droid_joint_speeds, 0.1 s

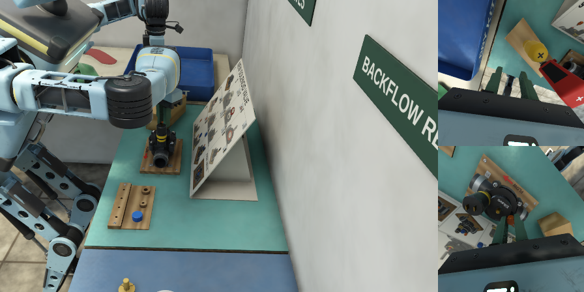R joints 123 17 -93 107 92 -87 -144, 425 -11 110, 0 0 -100, -81 58 0, 15. L joints 126 64 -80 136 -77 99 -93, 359 257 183, 0 0 -100, 24 -97 0, 37. Torso joints 363. Base. Camera 580 -1047 703, 2 84 -54, 100 3 8

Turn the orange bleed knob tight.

[0.13, -0.01, -0.10, 0.01, 0.08, 0.09, 2.02, 0.92, 0.03, 0.00, 0.02, 0.00, 0.03, 0.02, 0.00, 0.66, -0.009, 0.000, 0.000, 0.00]
